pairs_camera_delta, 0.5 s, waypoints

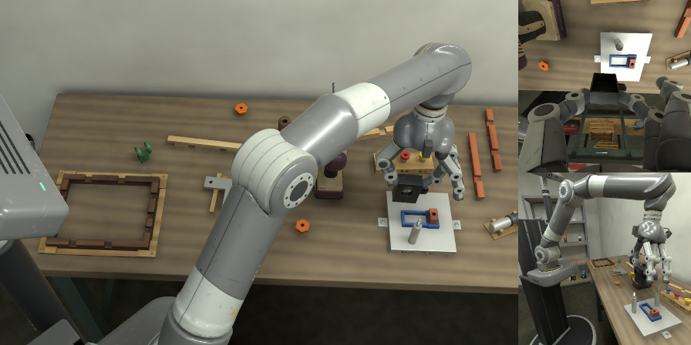R 311 13 1317, -2 71 71, 100 7 -4, 43, tips 0 -35 175, 30 94 176, 0 32 177, -30 94 176. Base. Camera 1282, -1 -57 -82

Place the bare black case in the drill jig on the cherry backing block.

position x=+43 y=+43 z=+71 rotation rx=+0.4 ry=-0.7 rz=-2.8 grip=-15 thumb thumb_x=+0 thumb_y=+23 thumb_z=-7 index index_x=+0 index_y=+0 index_z=+0 middle middle_x=+0 middle_y=-34 middle_z=-12 ring ring_x=+0 ring_y=+0 ring_z=+0 | base forward=+0 left=+0 turn_left=+0.0
